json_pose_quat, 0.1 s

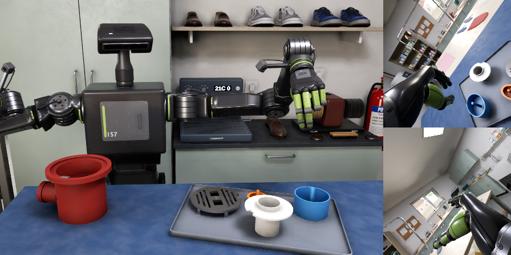R 473 -355 320, 97 21 13, 17 -95 28, 96, tips 15 -12 123, 21 106 124, 4 106 125, -13 107 122, -28 104 102. L 489 474 241, 30 13 -95, -91 35 -24, 22, tips 15 -28 124, 24 -65 126, 7 -65 125, -10 -41 66, -21 -39 60. Camera 1288 106 488, -95 10 -30, 11 99 0
{"right": {"position": [0.473, -0.355, 0.320], "rotation": [0.026, 0.639, 0.163, 0.751], "gripper": 0.096, "thumb": [0.015, -0.012, 0.123], "index": [0.021, 0.106, 0.124], "middle": [0.004, 0.106, 0.125], "ring": [-0.013, 0.107, 0.122], "little": [-0.028, 0.104, 0.102]}, "left": {"position": [0.489, 0.474, 0.241], "rotation": [0.162, -0.570, 0.805, -0.032], "gripper": 0.022, "thumb": [0.015, -0.028, 0.124], "index": [0.024, -0.065, 0.126], "middle": [0.007, -0.065, 0.125], "ring": [-0.010, -0.041, 0.066], "little": [-0.021, -0.039, 0.060]}}

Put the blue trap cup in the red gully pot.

{"right": {"position": [0.473, -0.356, 0.320]}, "left": {"position": [0.499, 0.485, 0.215], "rotation": [0.120, -0.520, 0.845, -0.014], "index": [0.024, -0.066, 0.126]}}
